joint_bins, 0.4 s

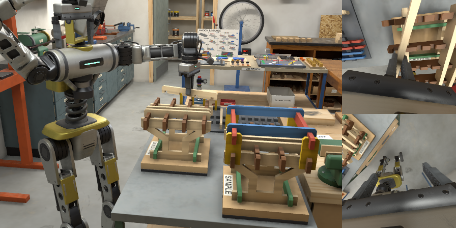R joints 152 44 -103 98 140 -114 60, 300 -200 491, 0 0 -100, 0 -100 0, 110. L joints 91 58 -73 108 96 -107 66, 410 261 256, 0 1 -100, 25 -97 -1, 11. Torso joints 476. Base. Camera 1329 -901 661, -62 71 -32, 75 66 1

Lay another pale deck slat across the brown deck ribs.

129 127 128 126 129 127 128 255 148 83 101 108 134 144 209 0 126 128 128 128
